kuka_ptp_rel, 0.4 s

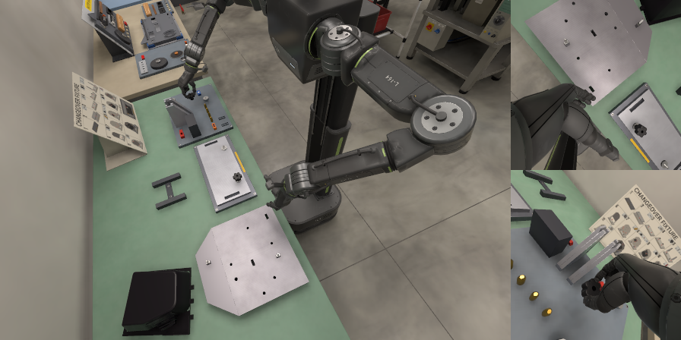R joints 75 77 -108 108 46 -28 44, 471 -349 987, 0 0 -100, 97 23 0, 14, tips 13 21 104, 13 56 105, 5 38 53, -8 34 48, -18 35 43. L joints 77 98 -113 121 89 -35 109, 352 331 1021, 23 -84 -48, -17 -53 83, 81, tips 13 11 103, 17 -89 104, 3 -90 105, -11 -90 102, -24 -88 86. Torso joints 890. Base. Camera 469 699 1701, -13 -56 -82, -92 38 -11

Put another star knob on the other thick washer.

R: PTP_REL {A1 -2.00, A2 -8.88, A3 1.08, A4 8.33, A5 -11.62, A6 -10.87, A7 13.58}
R: GRIP(0.1)
R: SET_thumb({thumb_x 0.0, thumb_y 1.0, thumb_z -0.5})
R: SET_index({index_x 0.0, index_y -1.1, index_z -0.5})
R: SET_ring({ring_x 0.1, ring_y 1.2, ring_z -0.9})
L: PTP_REL {A1 -0.12, A2 -0.20, A3 -0.19, A4 -0.20, A5 -0.05, A6 0.31, A7 -0.04}
SET_torso({t1 1.6})
